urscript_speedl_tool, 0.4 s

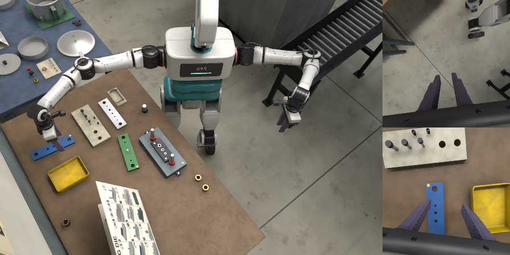R -542 1371 718, 7 100 2, 38 -1 -92, 80. L 531 1270 787, 0 100 0, -10 0 99, 29. Base. Camera 1453, 6 86 51, 100 -7 0

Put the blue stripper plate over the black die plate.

speedl(in_tool([-0.108, -0.059, 0.080, 0.01, -0.12, -0.34]), a=5) # right
rq_move(96) # right
speedl(in_tool([0.000, 0.000, 0.000, 0.00, 0.00, 0.00]), a=5) # left
rq_move(197) # left
set_base([0.000, 0.000, 0.000])
